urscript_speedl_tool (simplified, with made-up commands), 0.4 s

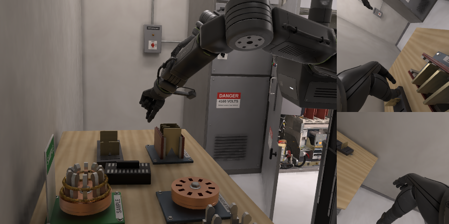R 73 90 1373, 0 100 0, -100 0 6, 81, tips 13 -10 103, 18 89 104, 3 90 105, -11 90 102, -24 88 86. L -52 248 995, -35 94 -1, 28 10 -96, 6, tips 12 -26 105, 13 -53 105, 6 -36 60, -9 -34 54, -18 -33 48. Base. Camera 1220, 1 22 97, 100 -4 0

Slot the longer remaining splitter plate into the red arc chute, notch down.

right: speedl(in_tool([-0.001, 0.001, 0.000, 0.00, 0.00, 0.00]), a=5)
right: rq_move(0)
right: set_thumb([0.000, 0.000, 0.000])
right: set_index([0.000, 0.000, 0.000])
right: set_middle([0.000, 0.000, 0.000])
right: set_ring([0.000, 0.000, 0.000])
right: set_little([0.000, 0.000, 0.000])
left: speedl(in_tool([-0.139, -0.045, 0.129, -0.03, 0.01, -0.01]), a=5)
left: rq_move(236)
left: set_thumb([0.000, 0.000, 0.000])
left: set_index([0.000, 0.000, 0.000])
left: set_middle([0.000, -0.001, 0.004])
left: set_ring([0.000, 0.000, 0.002])
left: set_little([0.002, -0.001, 0.003])
set_base([0.000, 0.000, 0.000])
